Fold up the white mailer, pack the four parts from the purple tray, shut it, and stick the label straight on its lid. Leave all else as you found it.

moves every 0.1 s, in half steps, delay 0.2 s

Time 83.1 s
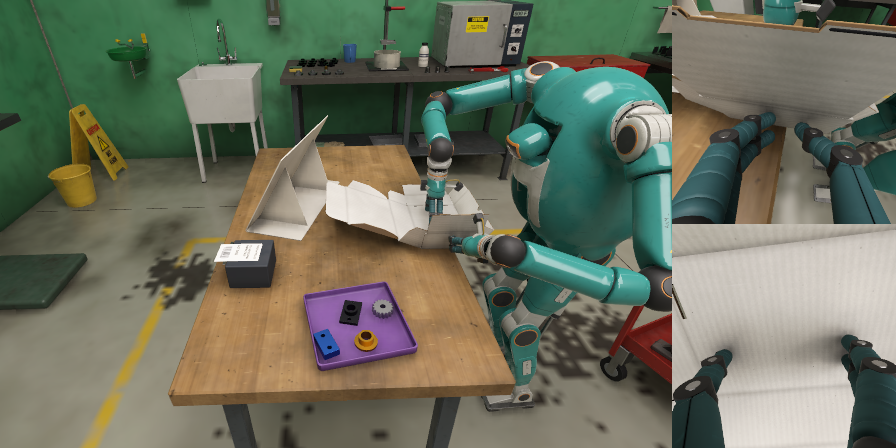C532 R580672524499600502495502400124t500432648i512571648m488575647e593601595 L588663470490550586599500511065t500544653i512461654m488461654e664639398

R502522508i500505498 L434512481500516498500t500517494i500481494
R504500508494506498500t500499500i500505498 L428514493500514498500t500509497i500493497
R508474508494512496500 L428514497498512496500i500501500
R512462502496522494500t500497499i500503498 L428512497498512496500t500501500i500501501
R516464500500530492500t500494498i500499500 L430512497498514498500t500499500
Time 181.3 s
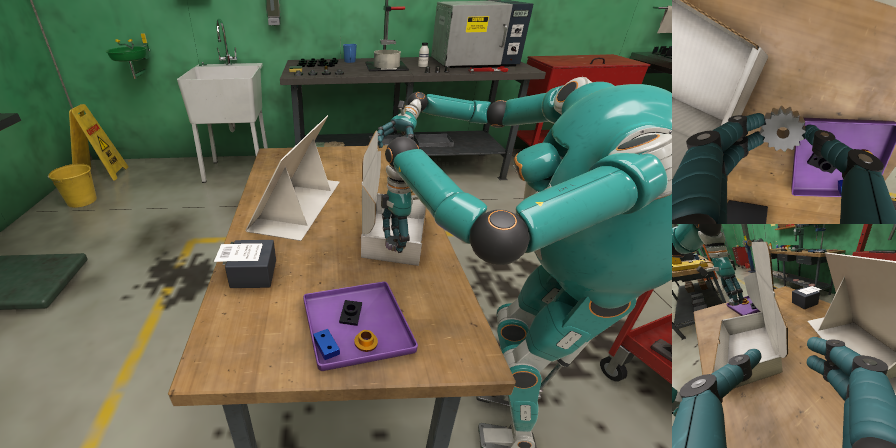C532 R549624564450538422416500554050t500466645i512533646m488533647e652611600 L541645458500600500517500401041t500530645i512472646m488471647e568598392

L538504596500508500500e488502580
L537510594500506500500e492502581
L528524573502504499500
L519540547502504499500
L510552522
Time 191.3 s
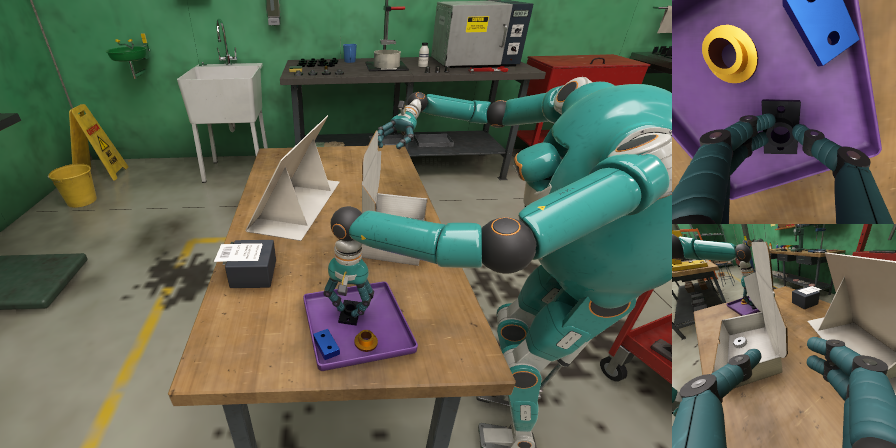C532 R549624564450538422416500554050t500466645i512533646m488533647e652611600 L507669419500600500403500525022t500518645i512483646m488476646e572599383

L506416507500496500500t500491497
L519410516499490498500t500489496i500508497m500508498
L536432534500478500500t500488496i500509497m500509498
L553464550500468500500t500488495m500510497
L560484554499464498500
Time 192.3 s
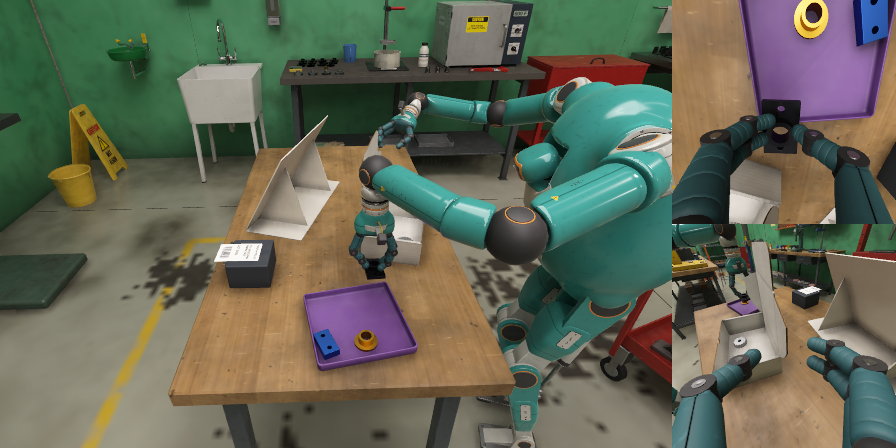C532 R549624564450538422416500554050t500466645i512533646m488533647e652611600 L526647437499600499401499486021t500517645i512483646m488476646e572591379

L547492566499460498500
L539494570499462498500
L530498575500462500500
L523498579500462500500
L520500582502462499500
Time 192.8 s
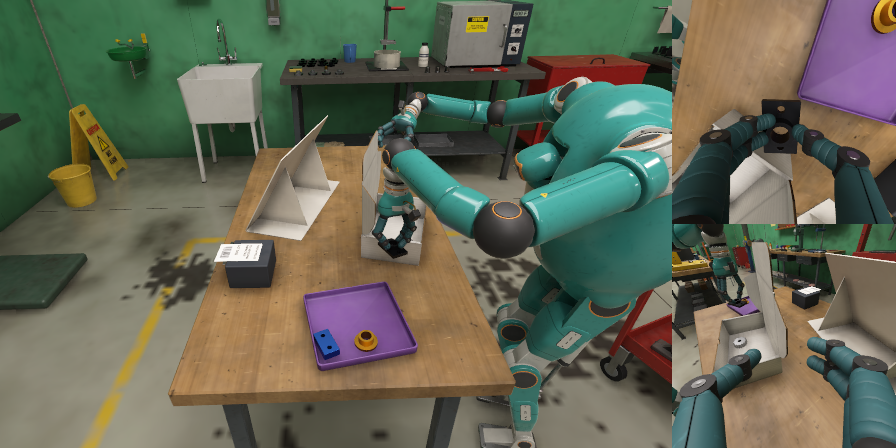C532 R549624564450538422416500554050t500466645i512533646m488533647e652611600 L538645455500600500412500452021t500517645i512483646m488476646e568593389

L518502584502462499500
L518502582500462500500
L520500582500462500500
L520500582500462500500
L518500582500462500500
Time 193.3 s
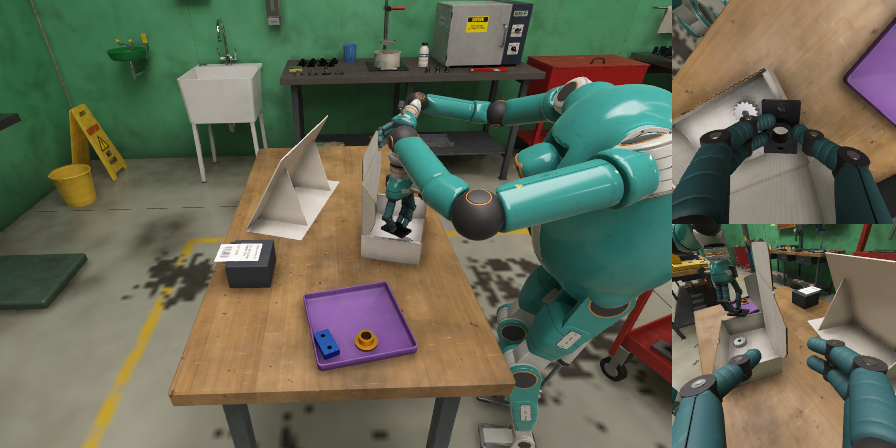C532 R549624564450538422416500554050t500466645i512533646m488533647e652611600 L544645477500600500434500425021t500517645i512483646m488476646e565596408

L518500582500462500500
L519504580501462502500
L516518568501468502500
L512534555502474499500
L507548535502484499500
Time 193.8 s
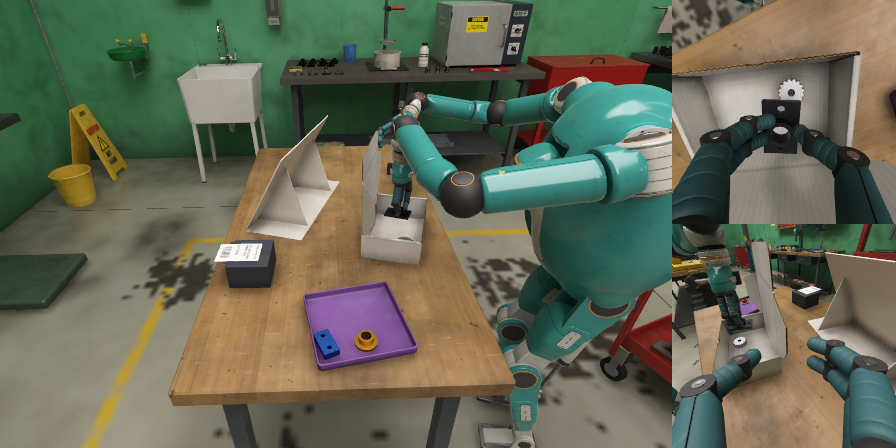C532 R549624564450538422416500554050t500466645i512533646m488533647e652611600 L549646499500600499464499407021t500517645i512483646m488476646e566598428

L504556515
L501556502501498502500
L502552499
L500542500
L500536500
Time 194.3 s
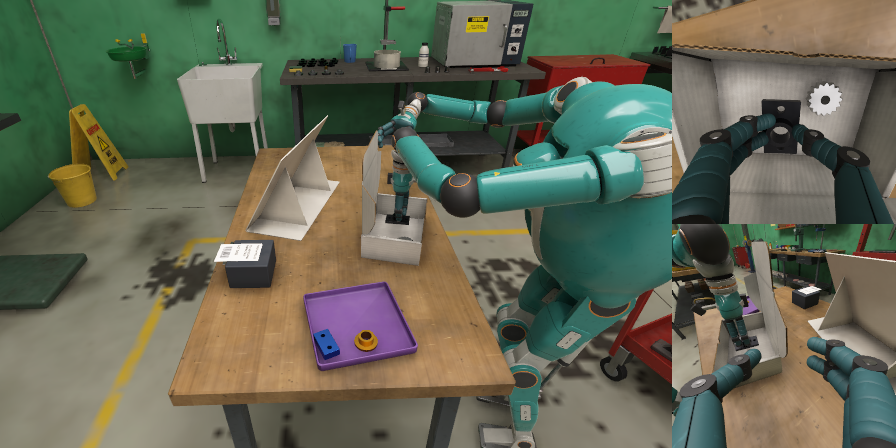C532 R549624564450538422416500554050t500466645i512533646m488533647e652611600 L550660505500600500474500403021t500517645i512483646m488476646e569605433

L500530500
L500528500
L500516500
hold
hold
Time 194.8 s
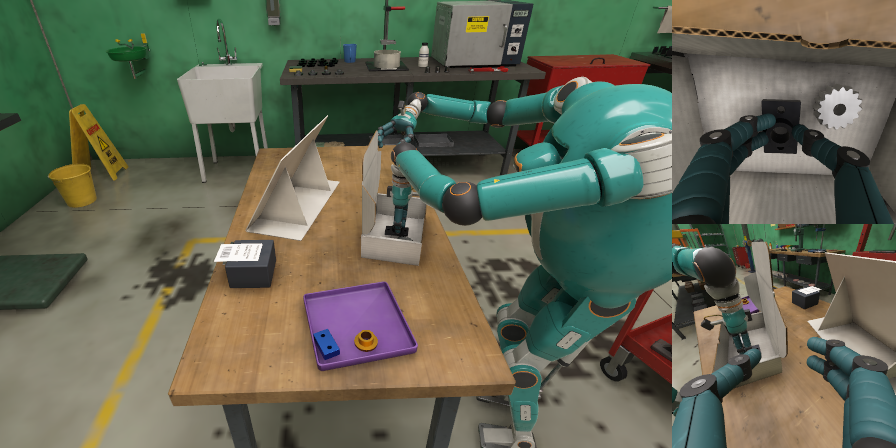C532 R549624564450538422416500554050t500466645i512533646m488533647e652611600 L550669505500600500474500403021t500517645i512483646m488476646e571608433

hold
L499502498t500494498i500505499m500505499
Lt500501500i500501500m500501500
L500502500t500501500i500498500m500499500
Lt500502500i500497500m500497500
Lt500503500i500496500m500496500
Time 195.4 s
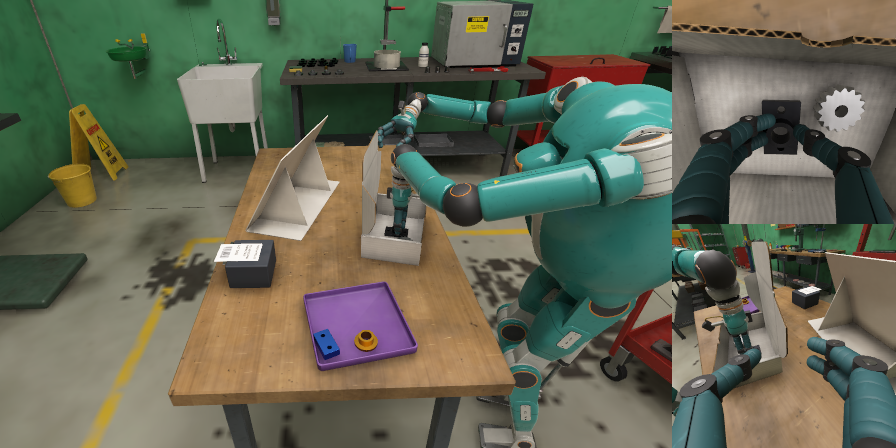C532 R549624564450538422416500554050t500466645i512533646m488533647e652611600 L550669505500600500474500403023t500519645i512482646m488475646e571608433

Lt500507500i500492500m500494500
Li500492500m500494500
Li500492500m500498500
Lt500502500i500494500m500502500
Lm500505500
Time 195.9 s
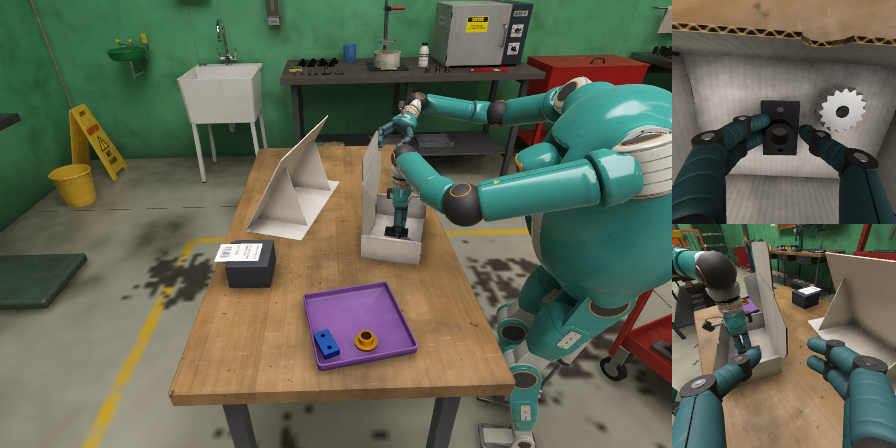C532 R549624564450538422416500554050t500466645i512533646m488533647e652611600 L550669505500600500474500403037t500526645i512474646m488469646e571608433

Li500497501
Li500501500
L500486500i500503500e494486500
L500460500i500503500
L498432501
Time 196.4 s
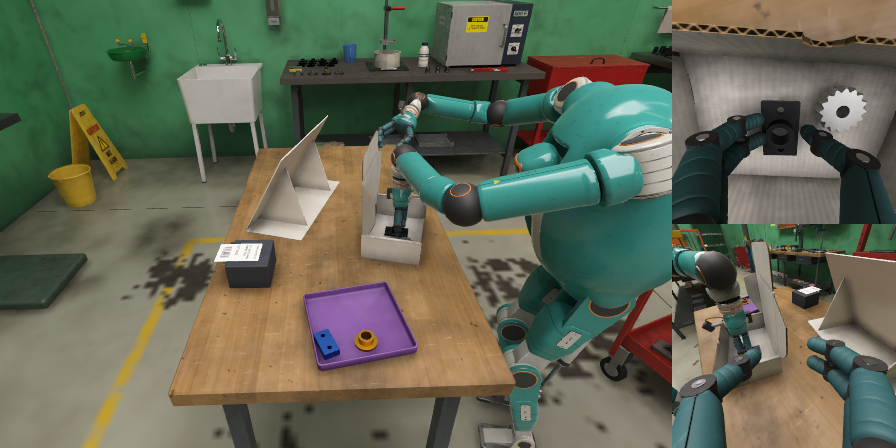C532 R549624564450538422416500554050t500466645i512533646m488533647e652611600 L550669505500600500474500403037t500527645i512472646m488473646e570607433

L498414499
L493412481
L489430449
L481454420
L479478404
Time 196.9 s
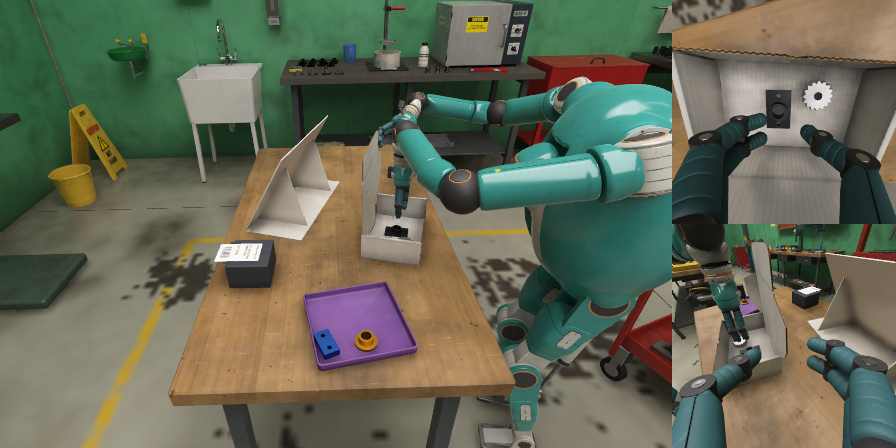C532 R549624564450537422416500554050t500466645i512533646m488533647e652611600 L549648500499600500474500403036t500527645i512473646m488474646e566598428

L477494397
L476498395
L477498397
L477498397
L477498397
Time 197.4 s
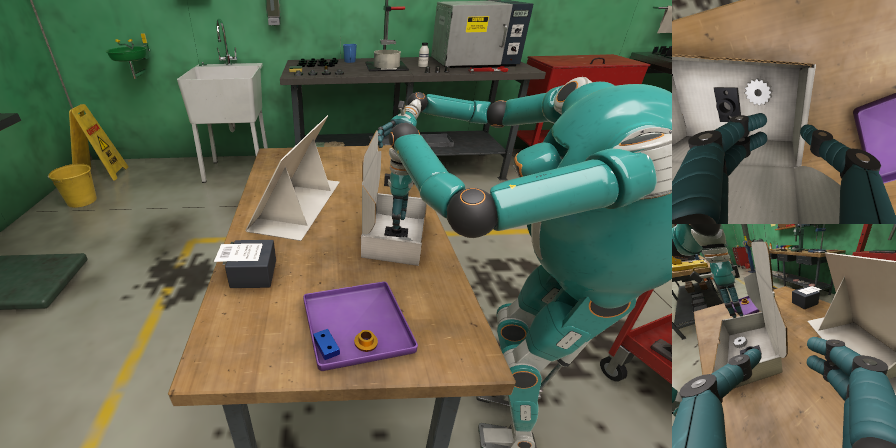C532 R549624564450538422416500554050t500466645i512533646m488533647e652611600 L542645473500600500474500403036t500527645i512473646m488474646e566598403

L477498397e519484414
L473498398
L465498398
L459496401
L456498404
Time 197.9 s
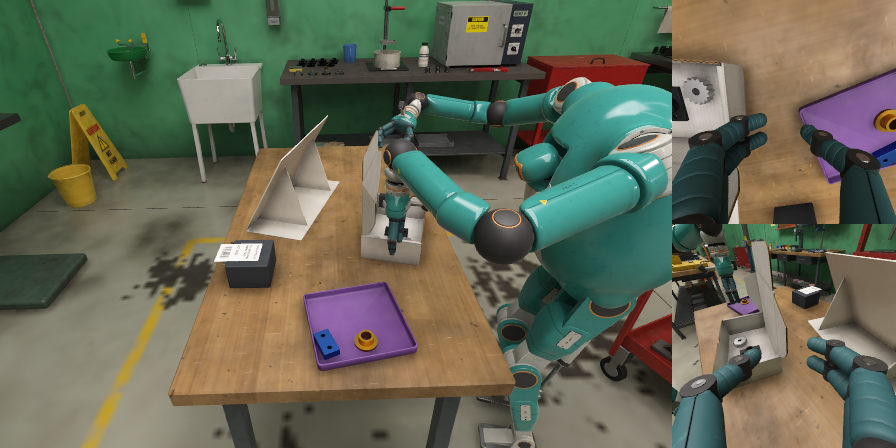C532 R549624564450538422416500554050t500466645i512533646m488533647e652612600 L535645445500600500474500403036t500527645i512473646m488474646e571595380

L452498405
L452498405
L454498405
L452496405
L452496405
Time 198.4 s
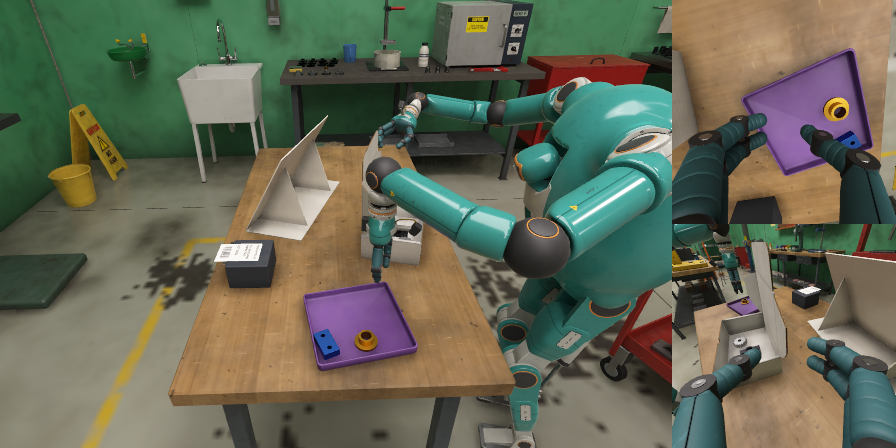C532 R549624564450538422416500554050t500466645i512533646m488533647e652612600 L523644419500600500474500403036t500527645i512473646m488474646e577591369

L452498405
L464500427
L482500463
hold
hold
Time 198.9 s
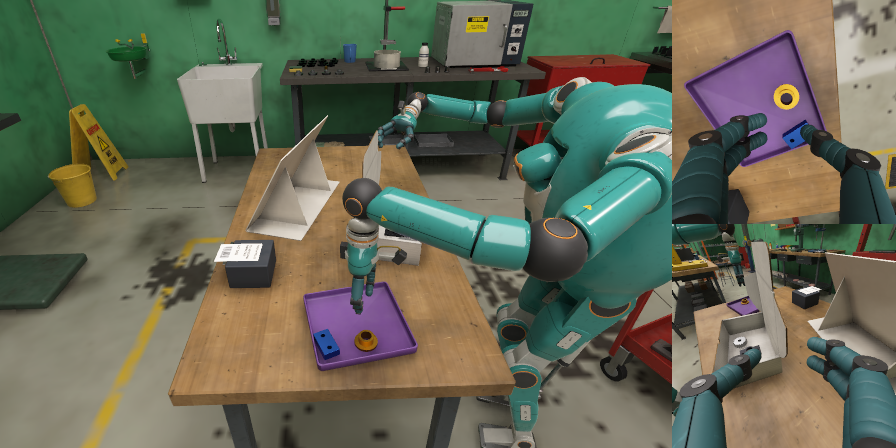C532 R549624564450538422416500554050t500466645i512533646m488533647e652612600 L513643399500600500474500403036t500527645i512473646m488474646e579589365

hold
L500500500
L502504499t500505500i500496500m500495500
L508532500500498500500t500509500i500492500m500491500
L514560498i500492500
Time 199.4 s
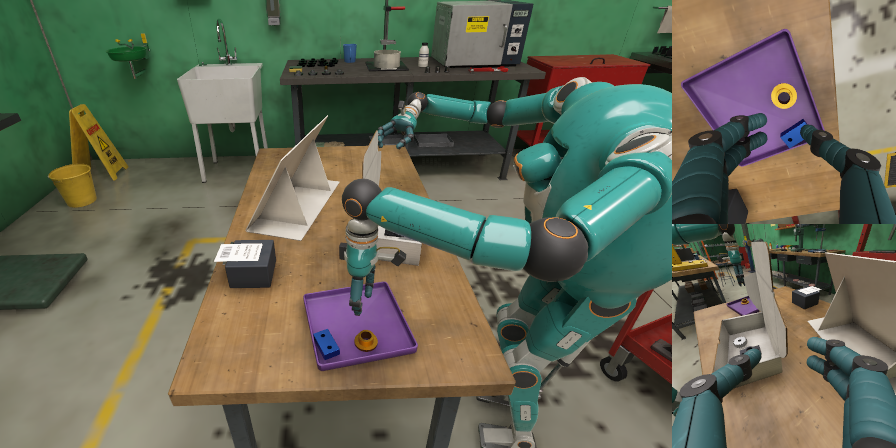C532 R549624564450538422416500554050t500466645i512533646m488533647e652611600 L513644399500600500474500403037t500528645i512473646m488473646e579589365

L516570498e511522493
L512562499502500499500e507518496
L508550500
L506546500
L502536499
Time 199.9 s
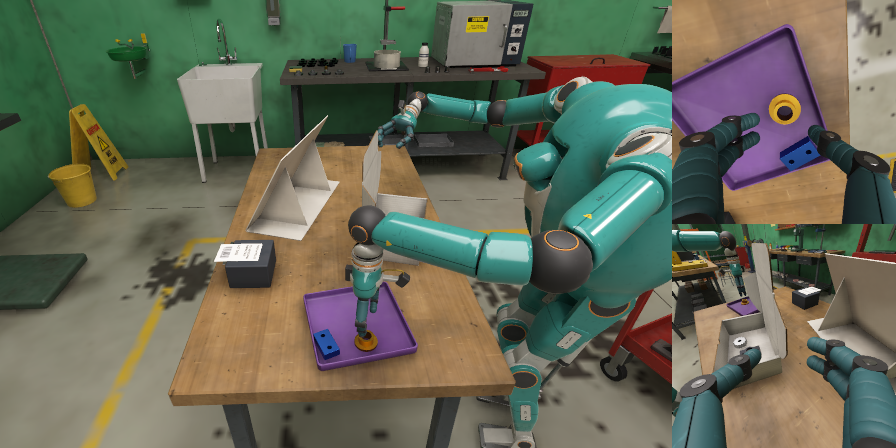C532 R549624564450538422416500554050t500466645i512533646m488533647e652611600 L516659399500600500475500403053t500536645i512465646m488465646e582594364

L500534500
L500532500
L500524500
L500512500
L500504500
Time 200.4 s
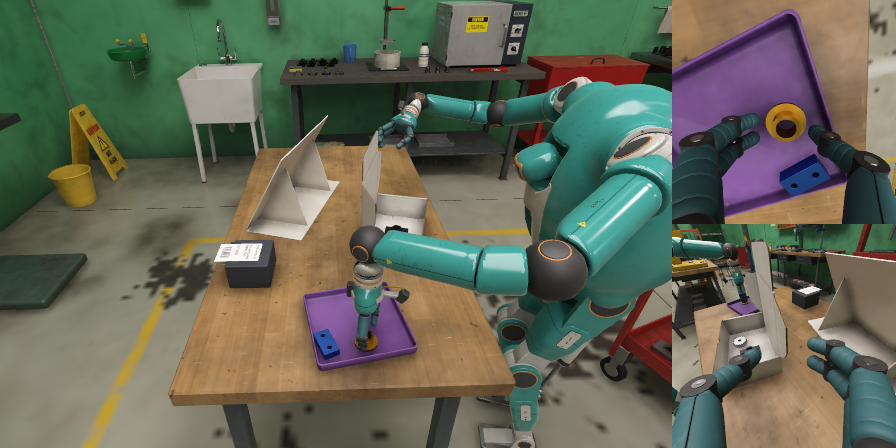C532 R549624564450538422416500554050t500466645i512533646m488533647e652611600 L516668399500600500475500403053t500536645i512465646m488465646e582599365

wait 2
Lt500495500i500505500m500505500
hold
L500500500t500495500i500505500
Lt500495500i500505500m500505500
Lt500495500i500505500
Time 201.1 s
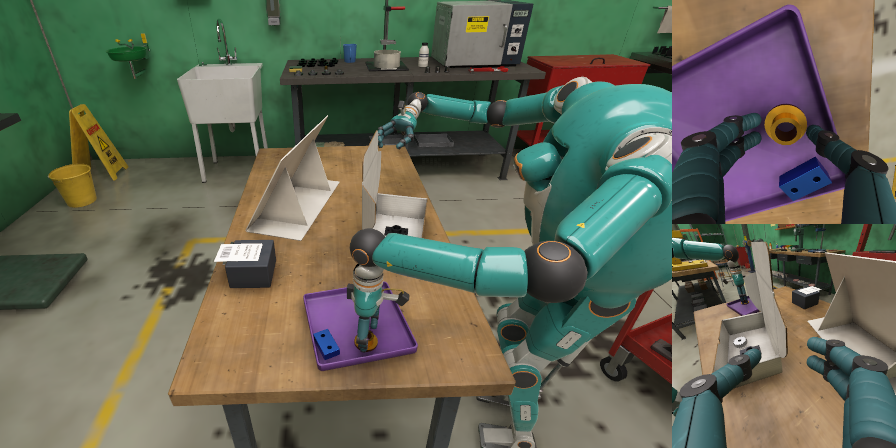C532 R549624564450538422416500554050t500466645i512533646m488533647e652611600 L516669399500600500475500403046t500532645i512469646m488469646e582599365

Lt500495500i500505500m500505500
Lt500495500i500505500m500504500
Lt500495500i500505500m500504500
Lt500501500i500505500m500504500
Li500505500m500504500
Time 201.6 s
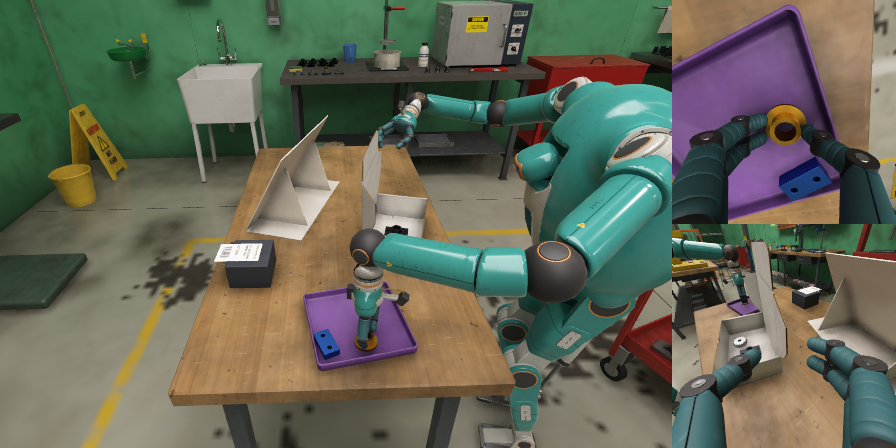C532 R549624564450538422416500554050t500466645i512533646m488533647e652611600 L516669399500600500475500403033t500525645i512476646m488475646e582599365

Li500505500m500504500
Li500499500m500504500
Lm500504500
Lm500504500
Lm500501500
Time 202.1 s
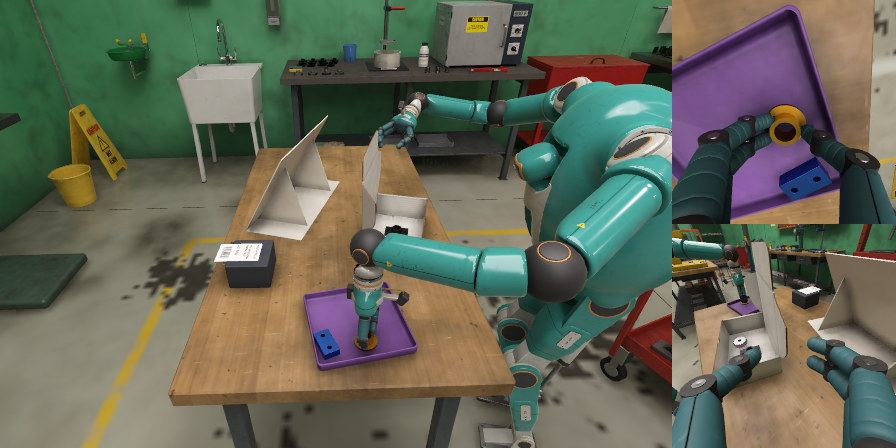C532 R549624564450538422416500554050t500466645i512533646m488533647e652611600 L516669399500600500475500403029t500527645i512480647m488480646e582599365

Lt500496499i500504499m500502499
Lt500493499i500506499m500503499
hold
Li500504499m500504499
Lt500494498i500505499m500506498
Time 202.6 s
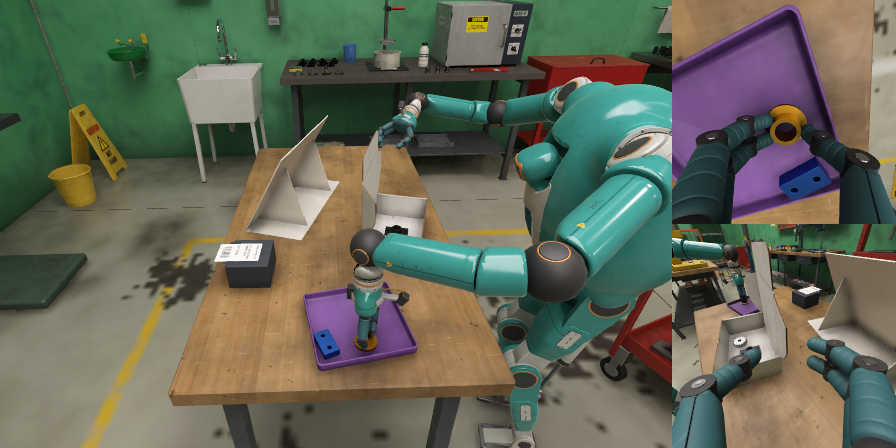C532 R549624564450538422416500554050t500466645i512533646m488533647e652611600 L516669399500600500475500403027t500525645i512481646m488482646e582599365

Lt500492498m500507498
Lt500492497i500506498
Lt500491497i500507498m500508498
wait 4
L500476500
L501450502
L502422508m500508497
L507412519498502499500
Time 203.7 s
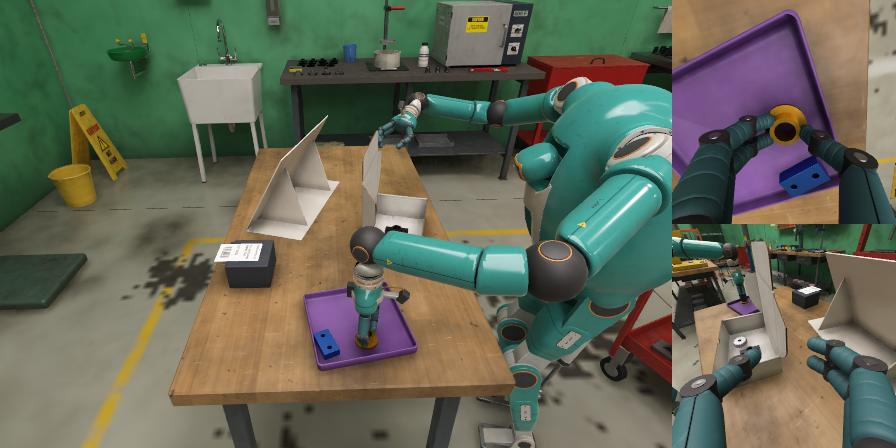C532 R549624564450538422416500554050t500466645i512533646m488533647e652611600 L516664399500600500475500403025t500524645i512482646m488482646e582597364

L519432549498506499500t500489497i500508498m500509497
L531462579500510500500t500488496i500509497m500510497
L539482593500512500500t500487496
L540484595500512500500
L540486595500510500500
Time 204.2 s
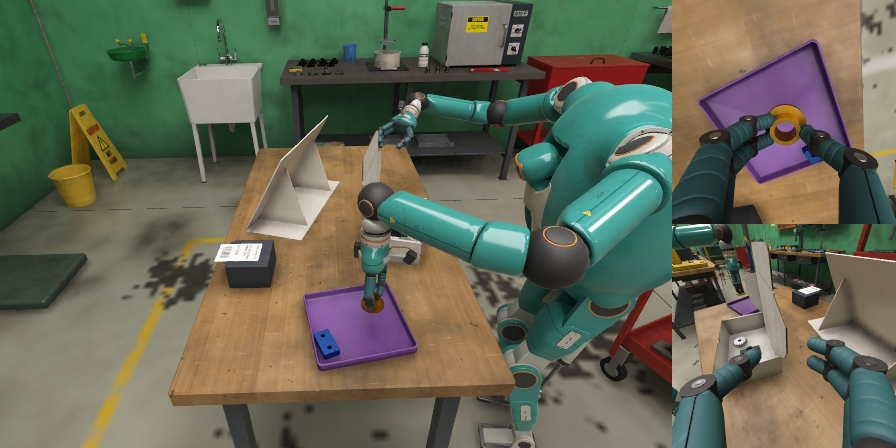C532 R549624564450538422416500554050t500466645i512533646m488533647e652611600 L522649414500600499469499405025t500524645i512482646m488482646e580592366

L539488593502510499500e475502538
L540488595501510498500
L538488596499512498500
L532490597500512500500
L527494601500512500500
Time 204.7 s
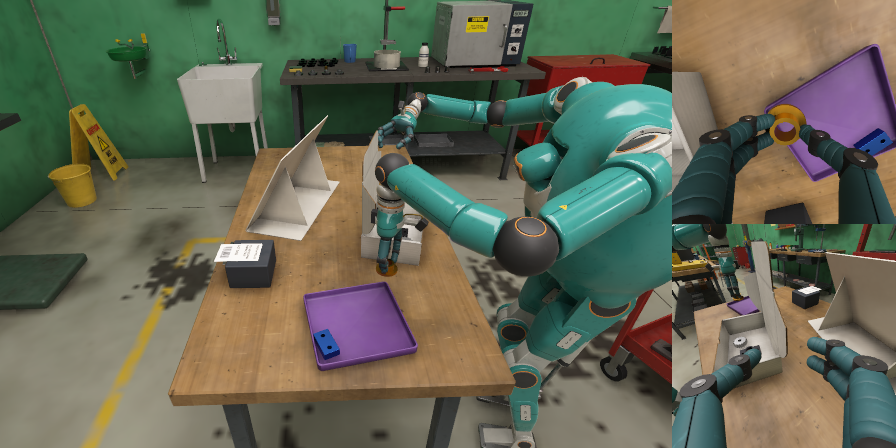C532 R549624564450538422416500554050t500466645i512533646m488533647e652611600 L533646439500600499459500409025t500524645i512482646m488482646e573594377

L517498603502510499500
L508500601502510499500
L504502602500510500500
L502502603500512500500
L502504603500512500500
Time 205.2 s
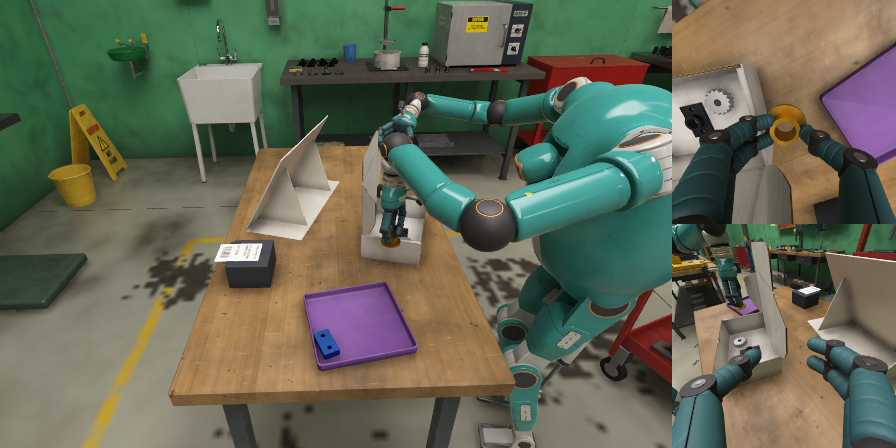C532 R549624564450538422416500554050t500466645i512533646m488533647e652611600 L537645467501600500450500413025t500524645i512482646m488482646e566596399

L501508597502510499500
L502524576502508501500
L501540549501506502500
L500552525
L500556508
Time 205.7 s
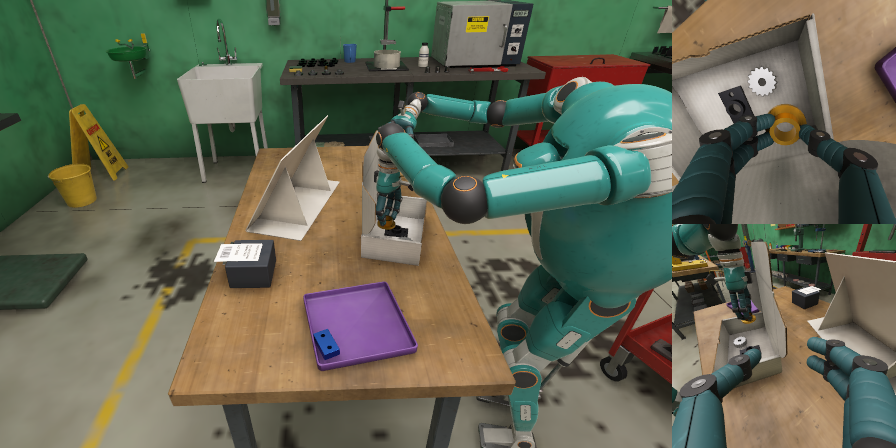C532 R549624564450538422416500554050t500466645i512533646m488533647e652611600 L538651489501600500443500418025t500524645i512482646m488482646e565598420

L500554500
L502548499
L500538500
L500532500
L500528500
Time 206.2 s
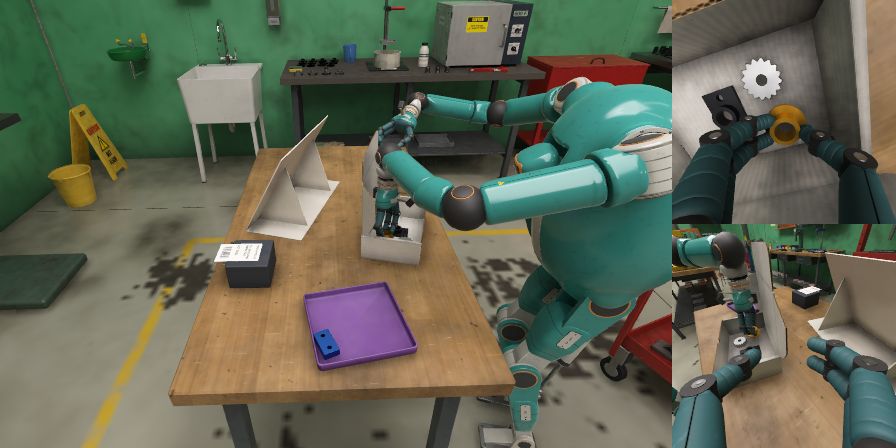C532 R549624564450538422416500554050t500466645i512533646m488533647e652611600 L538664490500600500443500418025t500524645i512482646m488482646e567604422

L502526499
L500518500
L500506500
hold
hold
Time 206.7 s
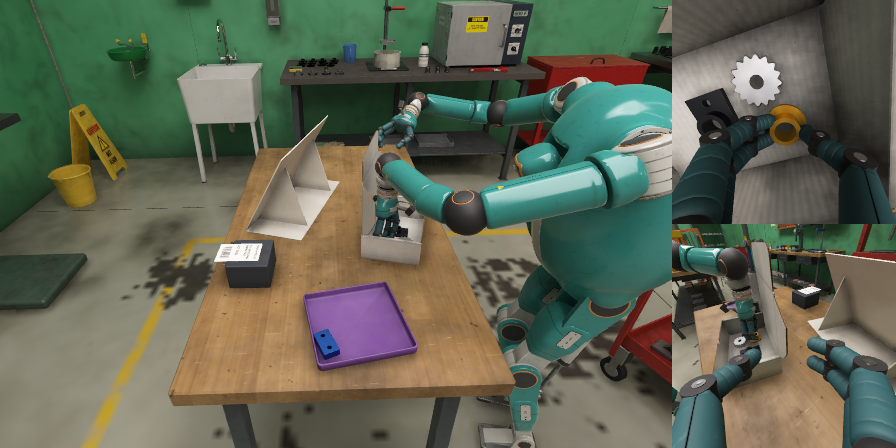C532 R549624564450538422416500554050t500466645i512533646m488533647e652611600 L538669490500600500443500418024t500524645i512483646m488483646e568607422

L500500500
hold
hold
hold
L500500500
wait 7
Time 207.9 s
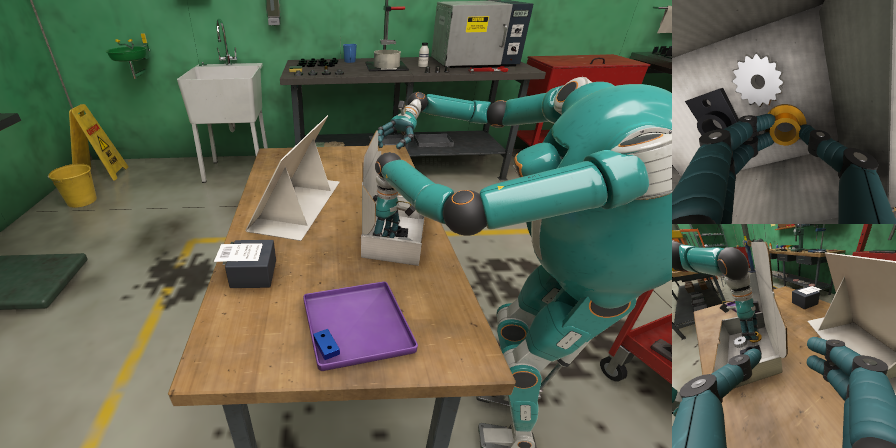C532 R549624564450538422416500554050t500466645i512533646m488533647e652611600 L538669490500600500443500418024t500524645i512483646m488483646e568607422

hold
Lt500493498i500505498m500506498
Lt500499500i500501500m500501500
Lt500501500i500499500m500499500
Lt500502500i500497500m500497500
Lt500503500i500496500m500496500
Lt500505500i500492500m500491500
Lt500504500
Lt500501500m500495500
Lt500498500
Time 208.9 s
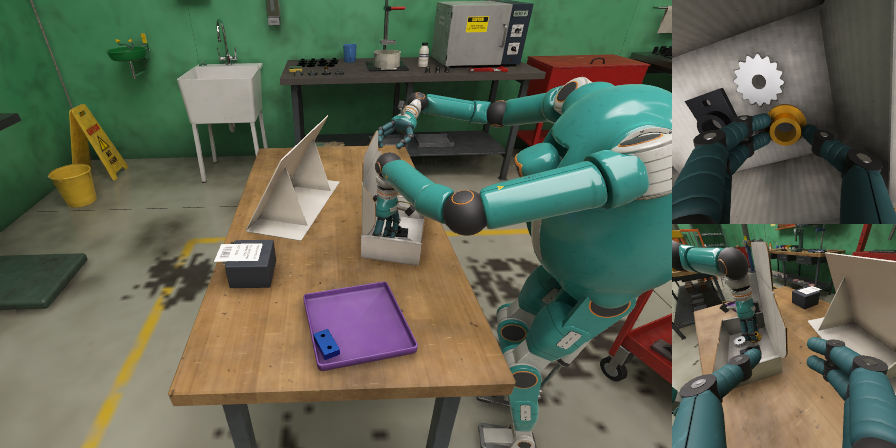C532 R549624564450538422416500554050t500466645i512533646m488533647e652611600 L538669490500600500443500418038t500530646i512475646m488474647e568607422

Lt500498500i500499500
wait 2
L500490500
L500466500
L499440498
L499416498
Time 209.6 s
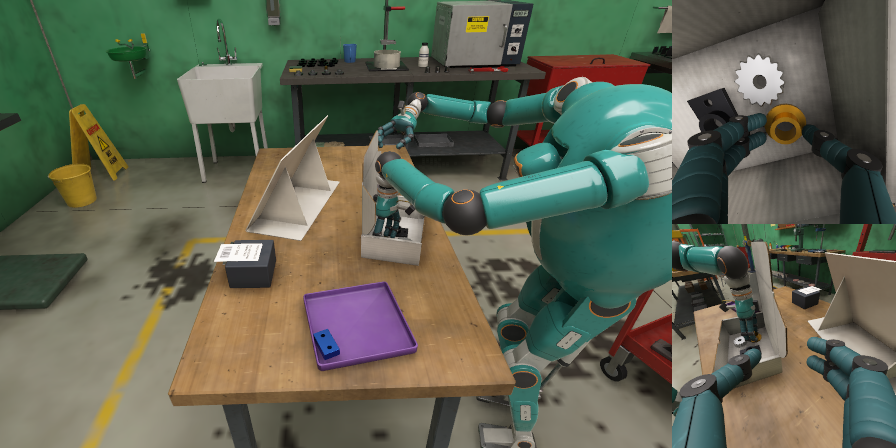C532 R549624564450538422416500554050t500466645i512533646m488533647e652611600 L538666490500600500443500418039t500529646i512473646m488473647e568605422

L498410484500496500500
L498424455500490500500
L498450424499484498500
L499476403499480498500
L497492395500478500500
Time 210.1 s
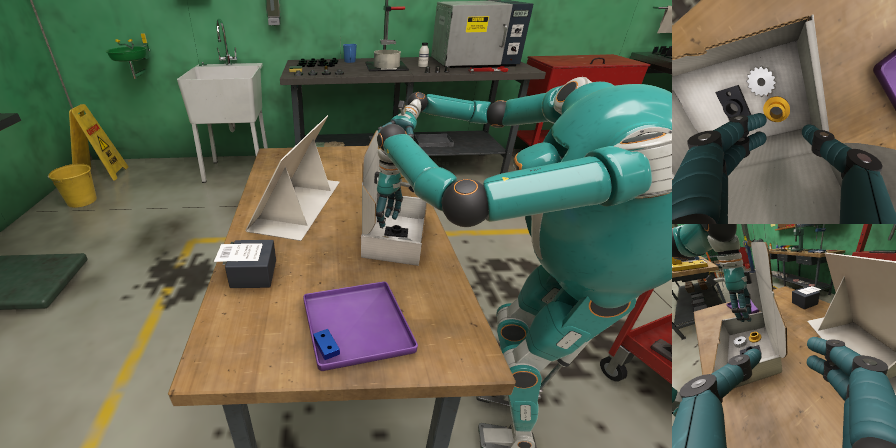C532 R549624564450537422416500554050t500466645i512533646m488533647e652611600 L537646481500600500448500414039t500529646i512473646m488473647e565598412

L499498393500478500500
L495498394499478498500
L485498396498478499500
L471498400498478501500e522482428
L453498407500476500500
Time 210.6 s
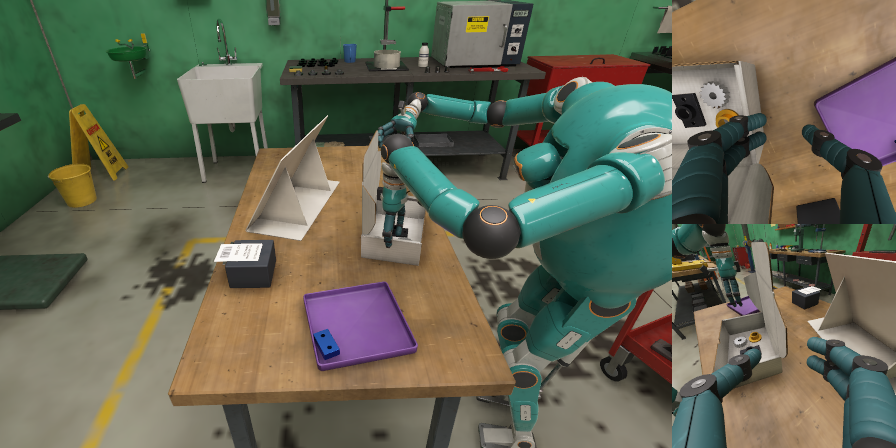C532 R549624564450538422416500554050t500466645i512533646m488533647e652611600 L536645453500600500467500406039t500529646i512473646m488473647e569598387

L440498413499476498500
L432500417499478498500
L429498419500478500500
L430498421499478502500
L430498421499478502500
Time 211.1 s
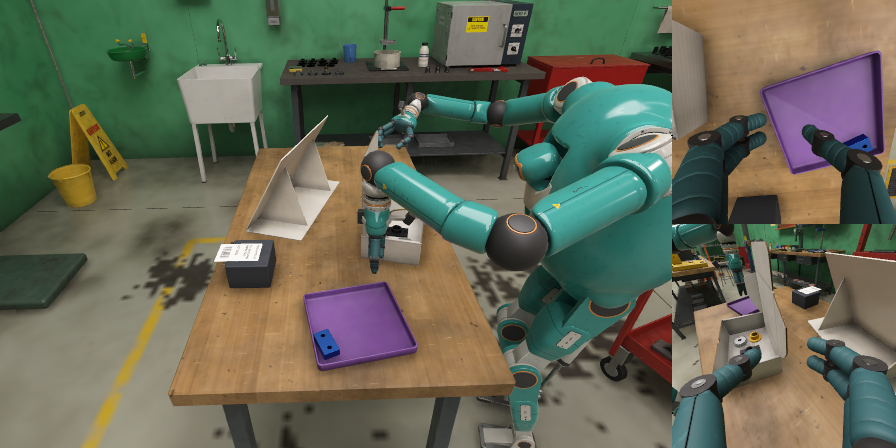C532 R549624564450538422416500554050t500466645i512533646m488533647e652611600 L520644429501600500488500401039t500529646i512473646m488473647e573594377

L429498419500478500500
L430498421500478500500
L430498421499478502500
L438498431499480502500
L456498450498486501500
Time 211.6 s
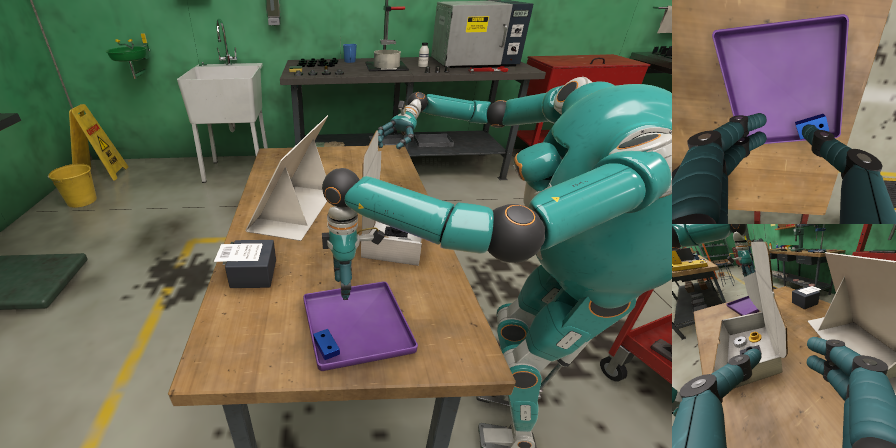C532 R549624564450538422416500554050t500466645i512533646m488533647e652611600 L501644407501600500509500400039t500529646i512473646m488473647e570590382

L469500467498490501500
L472500472498492501500
L472500472501492502500
L474500474501492502500
L487500483
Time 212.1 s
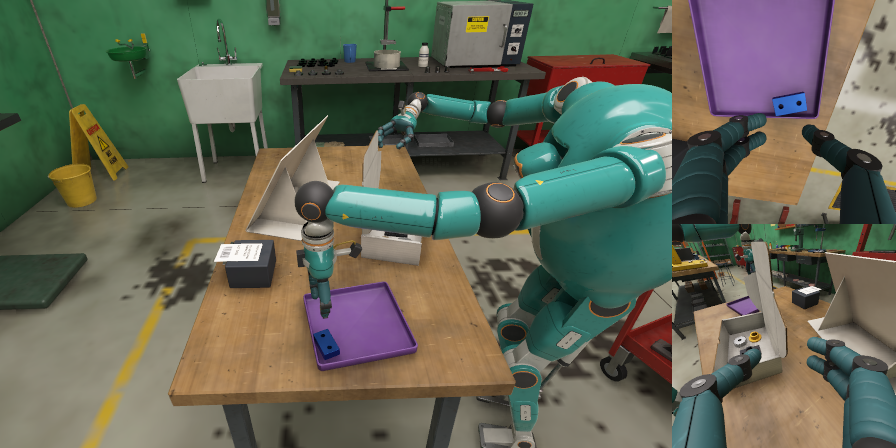C532 R549624564450538422416500554050t500466645i512533646m488533647e652611600 L491643397501600500519500402039t500529646i512473646m488473647e566585394

hold
hold
hold
hold
hold
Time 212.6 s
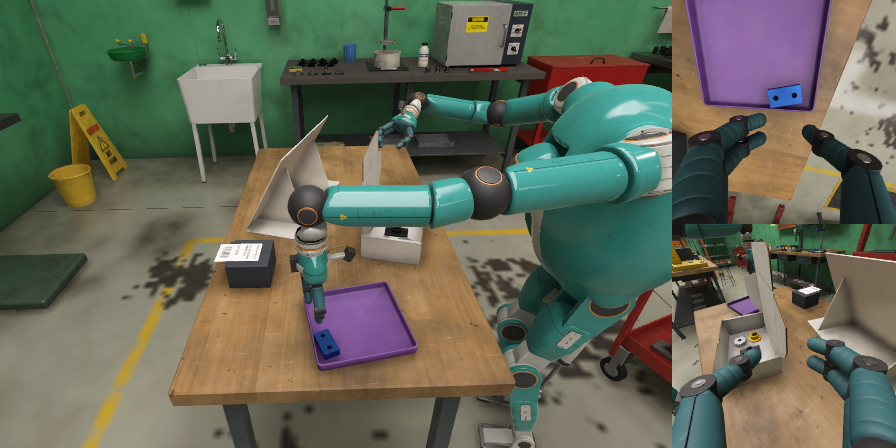C532 R549624564450538422416500554050t500466645i512533646m488533647e652611600 L490643395500600500521500402039t500529646i512473646m488473647e564583399

L504514501500496500500t500507500i500492500m500492500
L510528499500492500500t500516500i500484500m500484500
L514536498500492500500t500518500i500482500m500482500
L513534501500492500500
L513532503500492500500
L511528503500492500500
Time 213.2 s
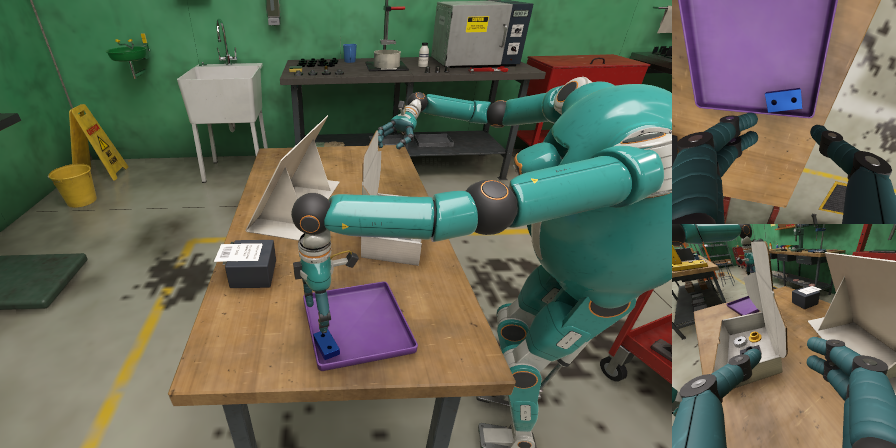C532 R549624564450538422416500554050t500466645i512533646m488533647e652611600 L492649395500600500526500403069t500544646i512458647m488458647e567589392

L509524502500494500500
L508522500500494500500
L506522498
L504518499500498500500
L502516501
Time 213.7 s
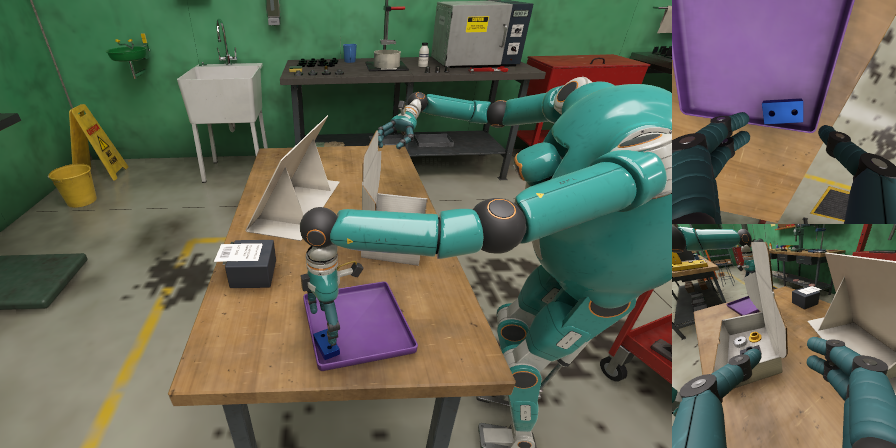C532 R549624564450538422416500554050t500466645i512533646m488533647e652611600 L494656395500600499532499405076t500547646i512454646m488454647e569594388

L502516501
L500516500
L500516500
L500516500
L500516500500498500500
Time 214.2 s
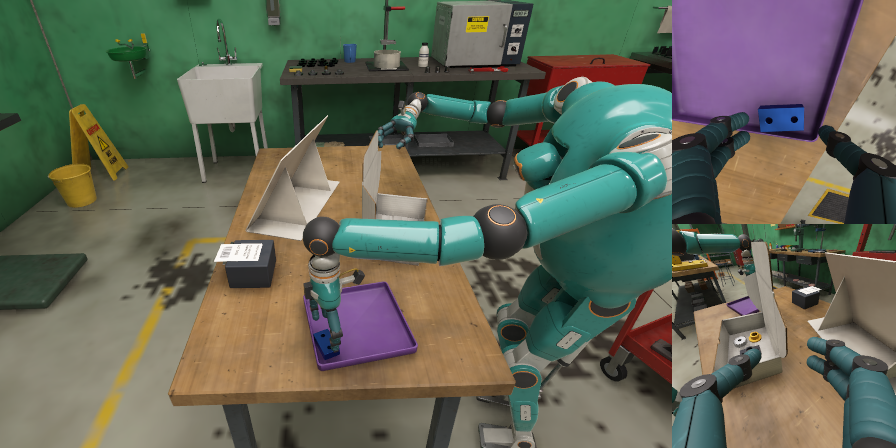C532 R549624564450538422416500554050t500466645i512533646m488533647e652611600 L495661395500600499532499405076t500547646i512454646m488454647e569596388

L500514500
L500514500
L500510500
hold
hold
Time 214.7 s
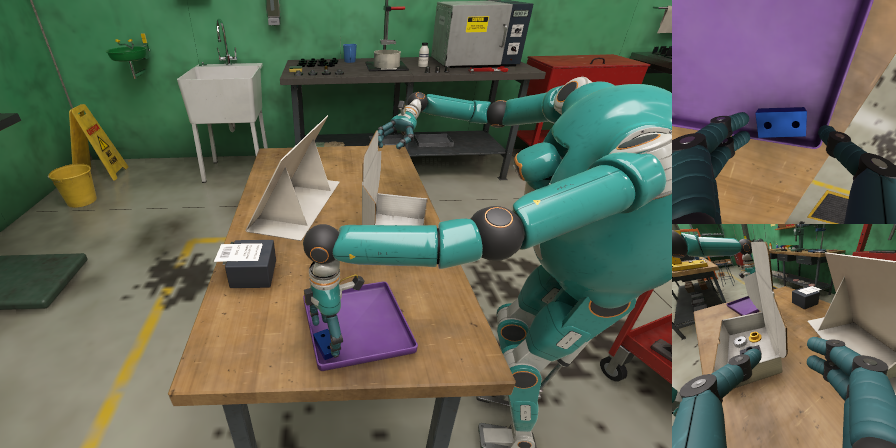C532 R549624564450538422416500554050t500466645i512533646m488533647e652611600 L495665395500600500533500406076t500547646i512454646m488454647e569598389

hold
L502504501502502499500
L503508505
L501508504
L501508502
L500510500
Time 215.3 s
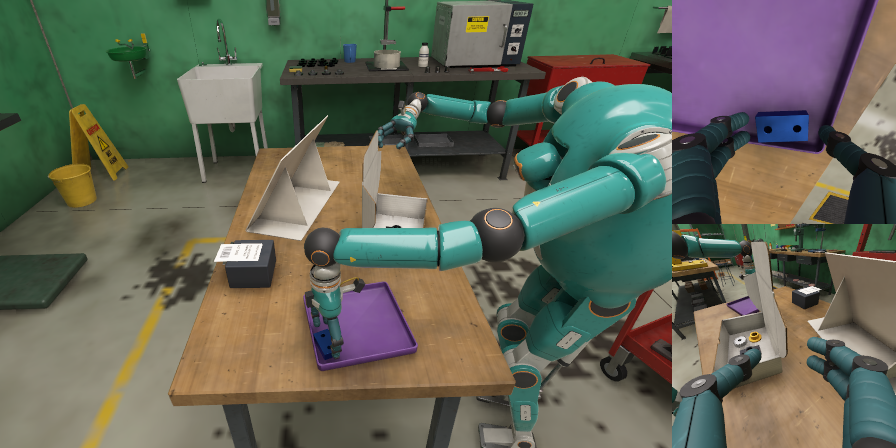C532 R549624564450538422416500554050t500466645i512533646m488533647e652611600 L495666396500600500532500405076t500547646i512454646m488454647e569598389

L500510500
L498510501
L498510501
L500510500
L502508499
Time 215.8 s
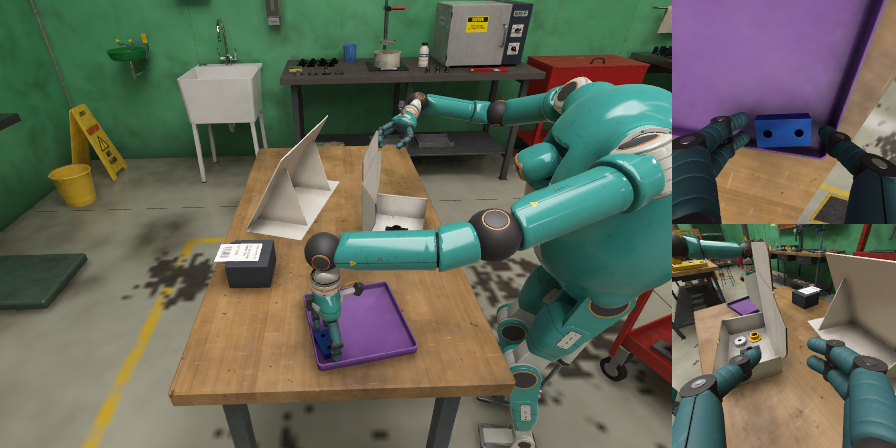C532 R549624564450538422416500554050t500466645i512533646m488533647e652611600 L495669396500600500532500405076t500547646i512454646m488454647e569599391

hold
L500502500
hold
hold
Lt500496500i500504500m500504500
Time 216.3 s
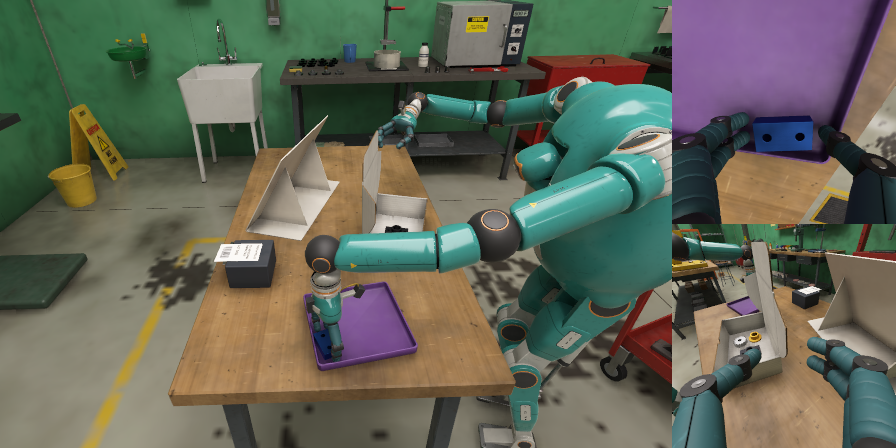C532 R549624564450538422416500554050t500466645i512533646m488533647e652611600 L495670396500600500532500405076t500547646i512454646m488454647e569600391

Lt500495500i500505500m500505500
Li500505500m500505500
Lt500495500i500505500m500505500
Lt500496500i500505500m500505500
Lt500495500i500505500m500505500
Lt500495500i500501500m500505500
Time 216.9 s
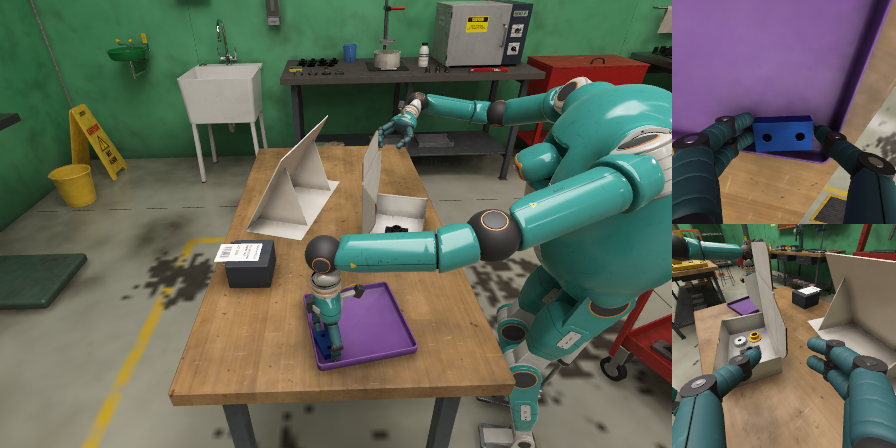C532 R549624564450538422416500554050t500466645i512533646m488533647e652611600 L495670396500600500532500405063t500541646i512460646m488460647e569600391

Lt500501500m500505500
Lt500496500i500504500m500503500
Lt500490498i500508499m500507499
Lt500484497i500511498m500509498
Li500510499
Li500511499m500511499
Lm500511499
hold
L500496500
L500474500
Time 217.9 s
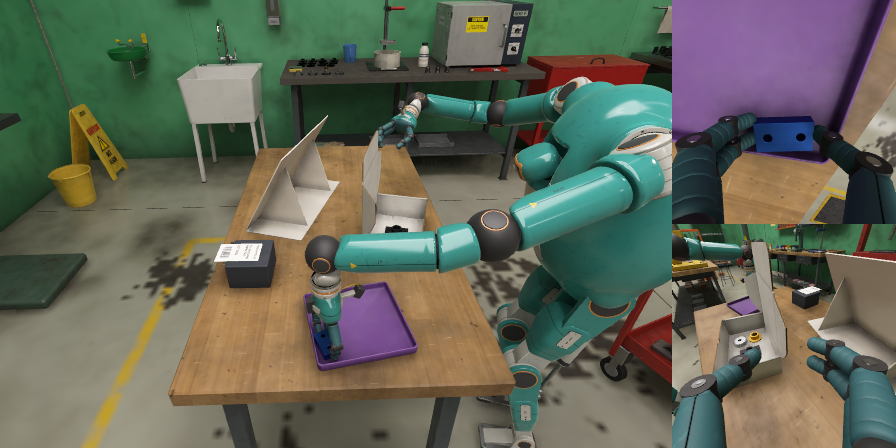C532 R549624564450538422416500554050t500466645i512533646m488533647e652611600 L495670396500600500532500405059t500538645i512462646m488463647e569600391

L500448500
L503422503500498500500e504464462
L512410513500496500500e507460457
L533430539500490500500e514478453
L550456565500484500500e519496456
